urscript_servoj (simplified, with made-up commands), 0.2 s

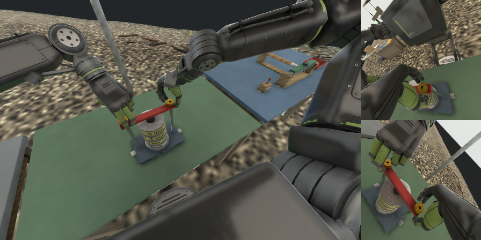R joints 136 47 -125 128 87 -47 51, 415 -120 977, -1 0 -100, 86 52 -1, 43, tips 15 18 124, 24 75 125, 6 76 125, -10 42 59, -22 40 54. L joints 105 26 -95 87 139 -91 -88, 393 55 978, 1 1 -100, 86 51 1, 43, tips 15 -19 124, 24 -76 126, 6 -76 126, -10 -41 59, -22 -41 53. Torso joints 330. Base. Head -22 52. Camera 92 -30 1291, 57 -23 -79, -38 -93 0
right: servoj([2.3781, 0.8260, -2.1784, 2.2256, 1.5127, -0.8255, 0.8871])
right: rq_move(142)
right: set_thumb([0.015, 0.018, 0.124])
right: set_index([0.024, 0.075, 0.125])
right: set_middle([0.006, 0.076, 0.125])
right: set_ring([-0.010, 0.042, 0.059])
right: set_little([-0.022, 0.040, 0.054])
left: servoj([1.8253, 0.4535, -1.6588, 1.5133, 2.4324, -1.5886, -1.5277])
left: rq_move(142)
left: set_thumb([0.015, -0.019, 0.124])
left: set_index([0.024, -0.076, 0.126])
left: set_middle([0.006, -0.076, 0.126])
left: set_ring([-0.010, -0.041, 0.059])
left: set_little([-0.022, -0.041, 0.053])
set_torso([0.330])
set_base([0.000, 0.000, 0.0000])
set_head([-0.3871, 0.9076])

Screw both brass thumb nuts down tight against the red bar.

right: servoj([2.1949, 0.9222, -2.0048, 2.1268, 1.7498, -0.8295, 0.2978])
right: rq_move(141)
right: set_thumb([0.015, 0.017, 0.124])
right: set_index([0.024, 0.076, 0.125])
right: set_middle([0.007, 0.076, 0.125])
right: set_ring([-0.010, 0.041, 0.062])
right: set_little([-0.022, 0.040, 0.056])
left: servoj([1.8590, 0.5675, -1.6931, 1.6391, 2.4205, -1.3638, -1.2627])
left: rq_move(139)
left: set_thumb([0.015, -0.017, 0.124])
left: set_index([0.023, -0.076, 0.126])
left: set_ring([-0.010, -0.041, 0.063])
left: set_little([-0.021, -0.039, 0.057])
set_head([-0.3845, 0.9074])
